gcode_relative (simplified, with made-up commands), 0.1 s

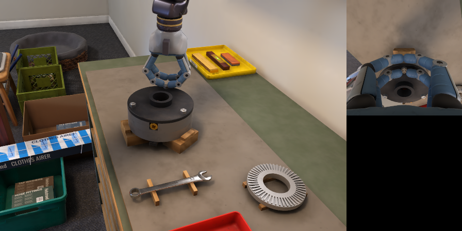R 865 284 105, 0 0 -100, 88 -48 0, 0, tips 18 -8 130, 18 6 130, -18 11 131, -18 -12 131. Base. Camera 617 -377 483, 31 77 -56, 94 -35 4

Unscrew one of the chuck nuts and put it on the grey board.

G91 G1 X-3.5 Y1.3 Z0.1 A0.2 B-0.2 C11.9 S0.3
